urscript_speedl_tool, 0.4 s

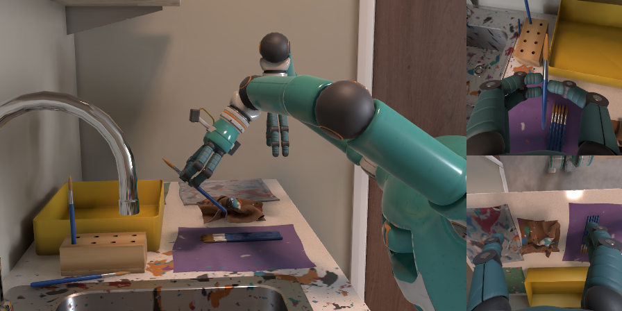R 100 236 1387, 1 100 0, 11 0 -99, 126, tips 0 -75 146, 12 74 147, -12 74 147. L -101 267 1134, -63 74 -22, -25 7 96, 5, tips 0 13 130, 12 -10 131, -12 -10 130. Base. Camera 412, 0 18 98, 100 1 0

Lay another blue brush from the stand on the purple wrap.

speedl(in_tool([0.000, 0.000, 0.000, 0.00, 0.00, 0.00]), a=5) # right
rq_move(0) # right
set_thumb([0.000, 0.000, 0.000]) # right
set_index([0.000, 0.000, 0.000]) # right
set_middle([0.000, 0.000, 0.000]) # right
speedl(in_tool([-0.108, 0.032, -0.004, -0.08, -0.60, 0.09]), a=5) # left
rq_move(252) # left
set_thumb([0.000, 0.000, 0.000]) # left
set_index([0.000, 0.000, 0.000]) # left
set_middle([0.000, 0.000, 0.000]) # left
set_base([0.000, 0.000, 0.000])
